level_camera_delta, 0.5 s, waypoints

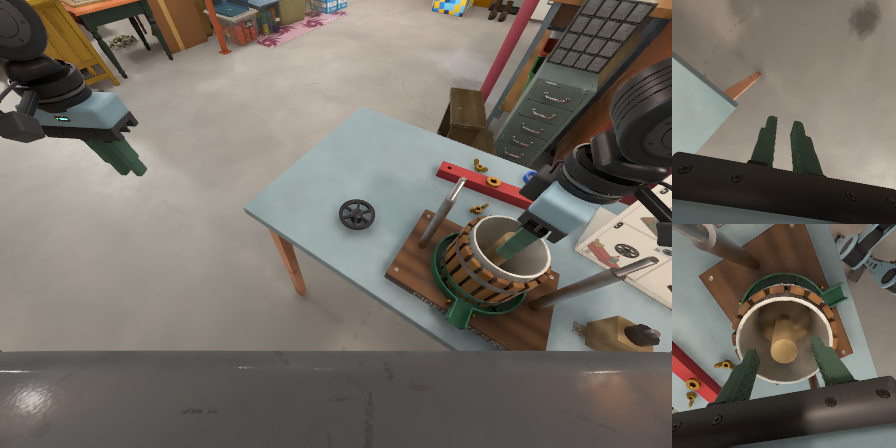R 288 319 188, 0 100 -1, -77 0 -64, 62. L -364 287 314, -1 100 0, -100 -1 7, 18. Base. Head 0 56. Camera 1249, 0 83 56, 100 0 0

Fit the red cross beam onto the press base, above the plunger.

R544470565500490500500 L500500500 B500500500 E499500
